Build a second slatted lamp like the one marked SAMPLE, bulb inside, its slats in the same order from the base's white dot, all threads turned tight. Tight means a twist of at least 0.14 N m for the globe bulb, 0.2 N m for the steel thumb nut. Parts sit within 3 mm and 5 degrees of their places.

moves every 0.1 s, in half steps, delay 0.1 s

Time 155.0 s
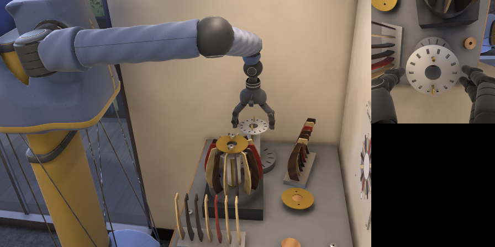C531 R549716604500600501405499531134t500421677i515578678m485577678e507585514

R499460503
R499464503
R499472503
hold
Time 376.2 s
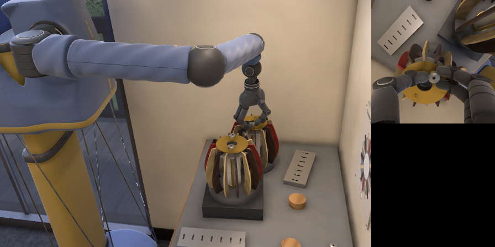C531 R547713594500600500403500476013t500480658i515515659m485516659e499601502

R499500498500598500500
R497498499498594501500
R497498499498590501500e499518504
R498498501500588500500e500494500
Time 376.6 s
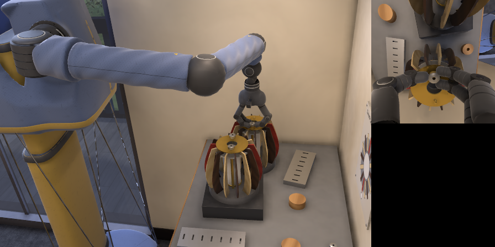C531 R547713594500600500411500546013t500480659i515515659m485516659e498608501

R497498499500588500500e503486501
R497498499500588500500
R497498499500586500500e497518497
R497498499500586500500e500492500
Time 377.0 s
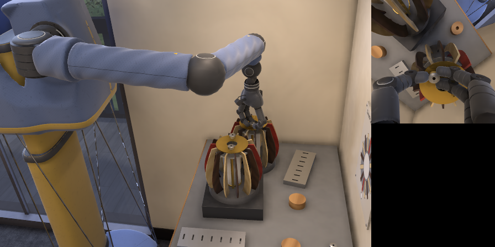C531 R547713594500600500458500591013t500480659i515515659m485516659e498607501

R496500501500588500500
R496498501500588500500e501508502
R496498501500586500500e501502502
R496498501500586500500e500490500
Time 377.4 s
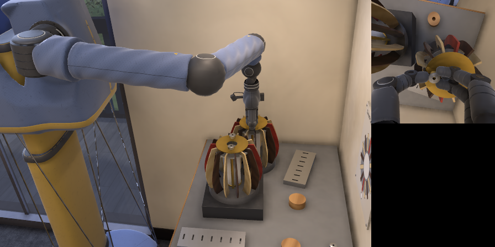C531 R547713594500600500521500598013t500480659i515515659m485516659e498607501

R496498501500588500500
R496498501500588500500e497518497
R496500501500586500500e500510500
R496498501499586498500e503486503
